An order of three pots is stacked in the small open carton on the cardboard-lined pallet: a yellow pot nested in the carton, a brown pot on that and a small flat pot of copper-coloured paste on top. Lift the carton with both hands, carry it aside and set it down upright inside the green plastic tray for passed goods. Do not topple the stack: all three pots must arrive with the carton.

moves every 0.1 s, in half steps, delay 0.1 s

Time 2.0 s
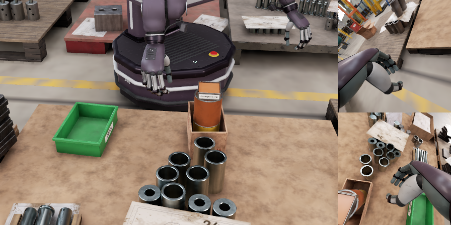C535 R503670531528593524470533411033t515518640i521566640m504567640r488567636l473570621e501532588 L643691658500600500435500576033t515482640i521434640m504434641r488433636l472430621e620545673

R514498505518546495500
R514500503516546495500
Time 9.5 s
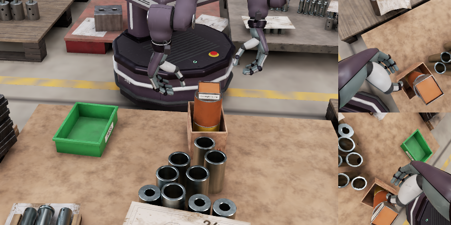C535 R510673532561579507421561503034t515518640i521566640m504567640r488567636l473570621e521546588 L570672567439575475421442518034t515482640i521434640m504433641r488433636l472430621e616567657

R500562500e502562496 L500562500e500560498
R500558502e500560498 L500558500e500560498
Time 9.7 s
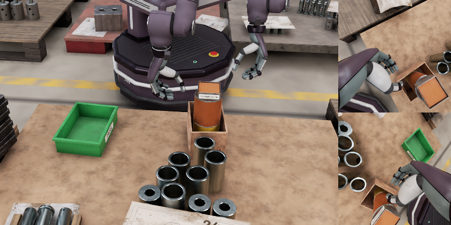C535 R510678531561579507421561503034t515518640i521566640m504567640r488567636l473570621e521550587 L569677567439575475421442518034t515482640i521434640m504433641r488433636l472430621e616572656

R500554502e500558500 L500554502e500558500
R500554502e500558500 L500554502e502558500
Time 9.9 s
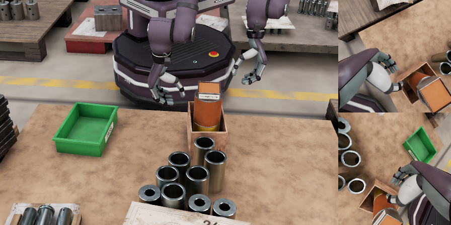C535 R510683532561579507421561503034t515518640i521566640m504567640r488567636l473570621e521555587 L570682567439575475421442518034t515482640i521434640m504433641r488433636l472430621e615577656

R500554502e502558500 L500554502e500558500
R500552502e502558500 L500552500e502556500
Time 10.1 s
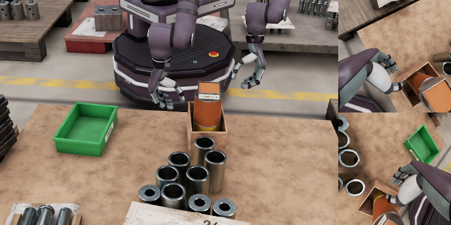C535 R510687532561579507421561503034t515518640i521566640m504567640r488567636l473570621e521560587 L569685567439575475421442518034t515482640i521434640m504433641r488433636l472430621e615581656

R500550500e502556500 L500552500e500556500
R500550500e500556500 L500552500e500556500
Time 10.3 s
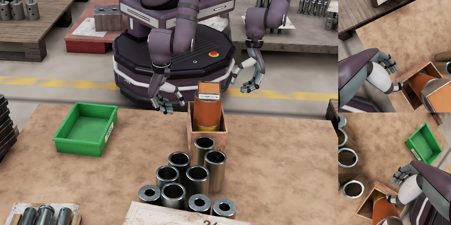C535 R510691532561579506421561503034t515518640i521566640m504567640r488567636l473570621e521564587 L570690567439575475421442518034t515482640i521434640m504433641r488433636l472430621e615586656

R500552500e500558500 L500552502e500556500
R500548502e500554502 L500548502e502554502
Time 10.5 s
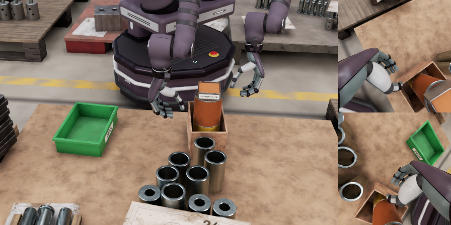C535 R510697532561579507421561503034t515518640i521566640m504567640r488567636l473570621e521569587 L569695567439575475421442518034t515482640i521434640m504433641r488433636l472430621e615590656

R500536502e500544504 L500534502e502544504
L500518500e502528504
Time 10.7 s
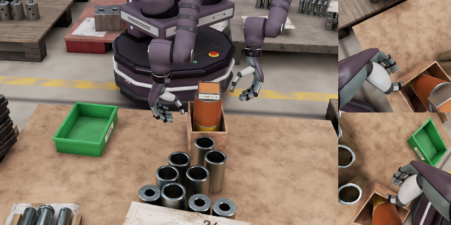C535 R510701532561579507421561503034t515518640i521566640m504567640r488567636l473570621e521573587 L570699567439575475421442518034t515482640i521434640m504433641r488433636l472430621e615594656

Le502516502
hold
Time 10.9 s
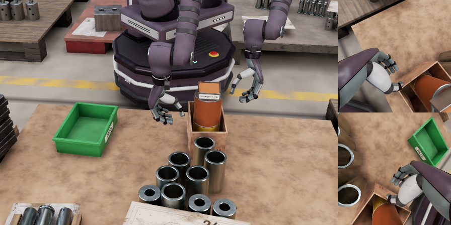C535 R510703532561579507421561503034t515518640i521566640m504567640r488567636l473570621e521576588 L570701567439575475421442518034t515482640i521434640m504433641r488433636l472430621e616597657

hold
hold
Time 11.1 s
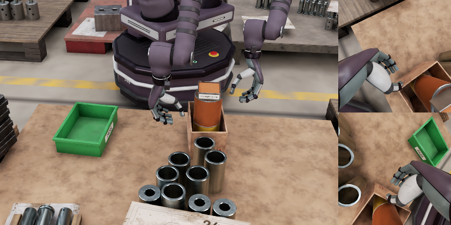C535 R510703532561579507421561503034t515518640i521566640m504567640r488567636l473570621e521576588 L570701567439575475421442518034t515482640i521434640m504433641r488433636l472430621e616598657

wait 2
R510498501 L490500501
R520500502 L480502502
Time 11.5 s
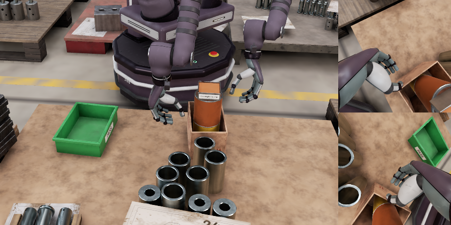C535 R510703532561579507421561503034t515518640i521566640m504567640r488567636l473570621e521576588 L570701567439575475421442518034t515482640i521434640m504433641r488433636l472430621e616598657

R536502503 L464504501
R547506506 L454508500
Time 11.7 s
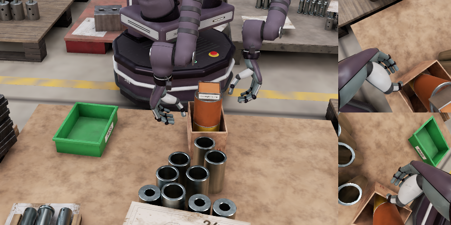C535 R512703532561579506421561503034t515518640i521566640m504567640r488567636l473570621e521576588 L568701567439575475421442518034t515482640i521434640m504433641r488433636l472430621e615598656

R553512506 L448516498
R553520506 L448524498
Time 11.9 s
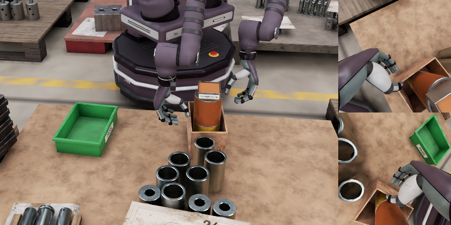C535 R516703532561579507421561503034t515518640i521566640m504567640r488567636l473570621e523577589 L564702567439575475421442518034t515482640i521434640m504433641r488433636l472430621e614598655

R544532505 L458534499
R532544503 L470544500
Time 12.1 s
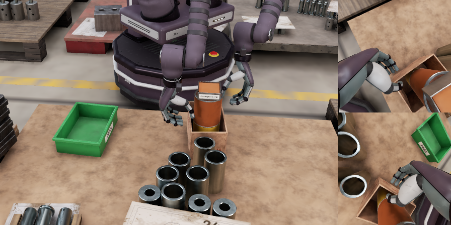C535 R519705532561579507421561503034t515518640i521566640m504567640r488567636l473570621e526578590 L561704566439575475421442518034t515482640i521434640m504433641r488433636l472430621e611598653

R520550502 L484552501
R510554503 L492554501
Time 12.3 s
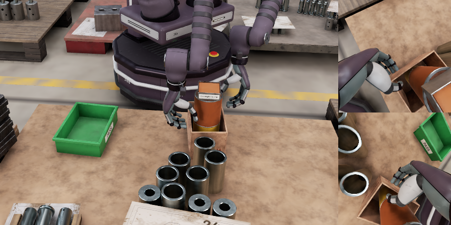C535 R523709533561579507421561503034t515518640i521566640m504567640r488567636l473570621e527581589 L557708566439575475421442518034t515482640i521434640m504433641r488433636l472430621e609600651

R502552500 L498552500
R500548502 L500548502
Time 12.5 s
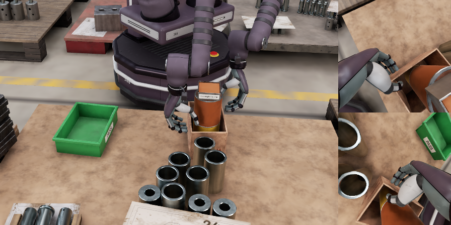C535 R524714533561579507421561503034t515518640i521566640m504567640r488567636l473570621e528584588 L557713566439575475421442518034t515482640i521434640m504433641r488433636l472430621e608603649

R500538502 L500540502
R500528500 L500530502
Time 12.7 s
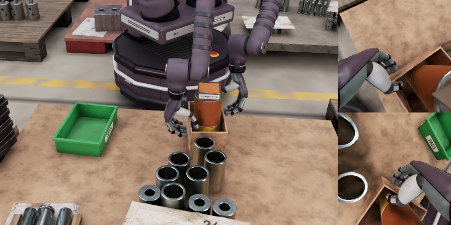C535 R524718533561579507421561503034t515518640i521566640m504567640r488567636l473570621e528587587 L557717566439575475421441518034t515482640i521434640m504433641r488433636l472430621e608606648

R500516500 L500518500
hold
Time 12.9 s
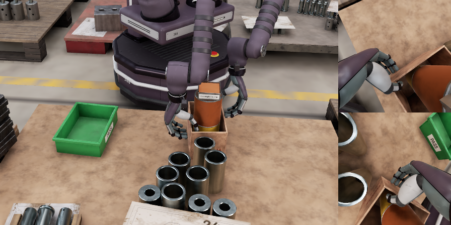C535 R524720533562579507421561503034t515518640i521566640m504567640r488567636l473570621e528589586 L557719567439575475421442518034t515482640i521434640m504433641r488433636l472430621e607608648

R500502502
Rt500505500i500496500m500495500r500495500l500495500 Lt500495500i500504500m500506500r500505500l500505500
